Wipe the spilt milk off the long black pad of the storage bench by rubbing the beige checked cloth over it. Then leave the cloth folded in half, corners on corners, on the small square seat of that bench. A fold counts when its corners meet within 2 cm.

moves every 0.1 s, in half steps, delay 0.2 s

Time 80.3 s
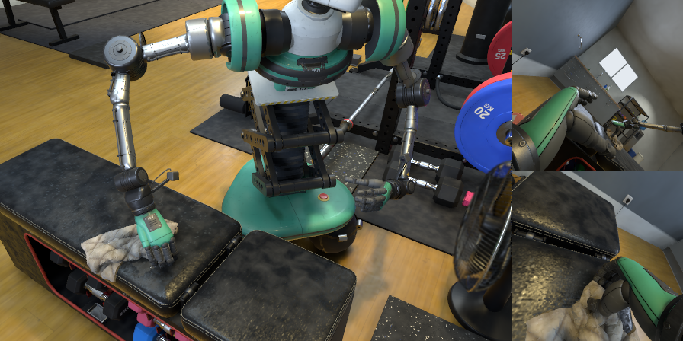C537 R440702425499599511557509418031t515524625i521568626m505570625r488569621l472570609e414597500 L571678466401483500495529596096t515512623i521394624m504394625r487393622l472396602e634644550

Rt500507500i500493500m499494500r500495500l500494500
Rt500507500i500493500r500495500l500494500
R496504506t500508499i500493500m500495500l501494500
Rt500509499i500493499m500495500r500495500l501494500
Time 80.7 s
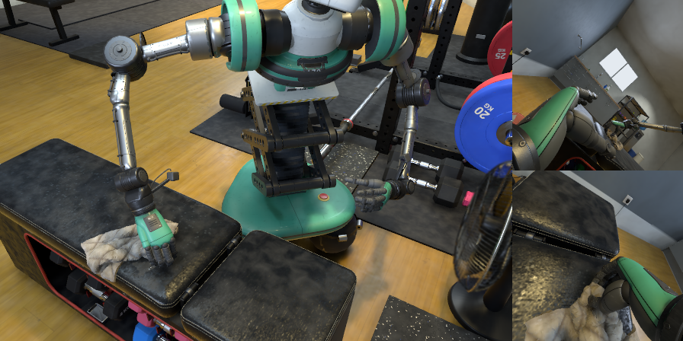C537 R440702425499599511557509418021t515528626i521560626m504567625r488563621l472563609e414597500 L571678466401483500495529596096t515512623i521394624m504394625r487393622l472396602e634644550

Rt500509499i500493499m500495500r500495500l500494500
Rt499503499i500493499m500495500r500495500l500495500
R500504502m500495500r500495500l500494500
Ri500494499m500495500r500495500l500494500
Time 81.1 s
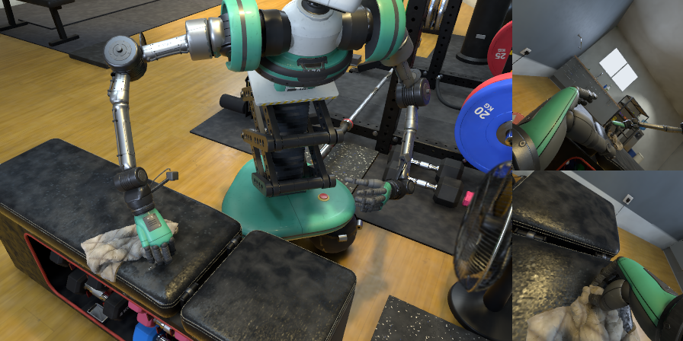C537 R440702426499599512557510418012t516531626i521554626m504562625r488558622l472557609e414597500 L571678466401483500495529596096t515512623i521394624m504394625r487393622l472396602e634644550

Ri500494499m500495500r500495500l500494500
Rm500495500r500495500
R500506504m500494500r500495500
Ri499499500m500494500r500495500
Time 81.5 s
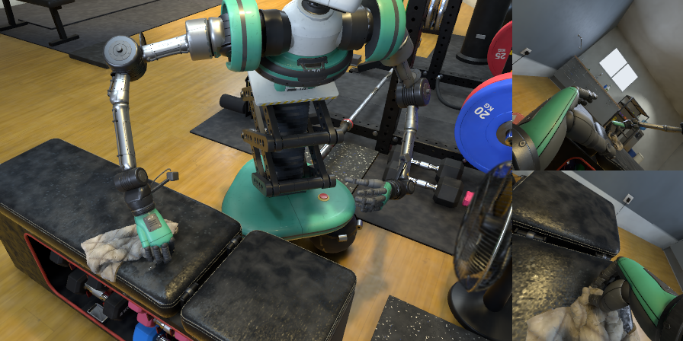C537 R440702426499599512557510418008t515529625i522550625m504556626r488552622l472549610e414597500 L571678466401483500495529596096t515512623i521394624m504394625r487393622l472396602e634644550

R498504504m500494500
Rt500505499m500494499
R498506504t502522494i499491496m501495497
Rt504538485i498482492m501491495
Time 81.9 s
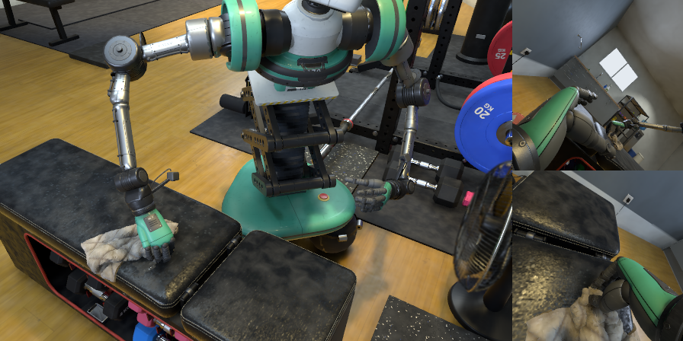C537 R440702425499599512557510418007t515529625i521549625m504551626r487547622l472549610e414597500 L571678466401483500495529596096t515512623i521394624m504394625r487393622l472396602e634644550

Rt506549474i497476487m501488492
hold
Rt506547474i496475486m500488493
R500504504
